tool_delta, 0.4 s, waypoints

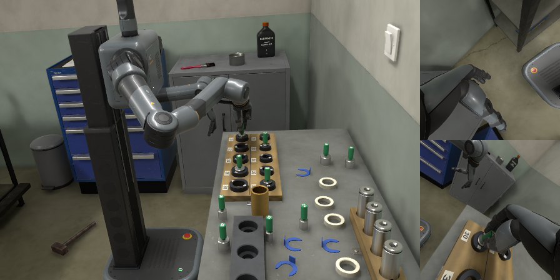R 76 618 1432, 2 100 4, 24 -5 97, 10, tips 17 32 124, 25 59 125, 6 59 125, -13 42 57. L -108 767 1816, -61 78 14, -78 -62 1, 96, tips 17 13 122, 29 -106 123, 6 -107 125, -18 -107 121. Base. Camera 1543, -3 42 91, 100 8 0

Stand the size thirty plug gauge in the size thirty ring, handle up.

R499500485500500500511t500494500i501508500m500508500r500499501 L500500500 B500500500
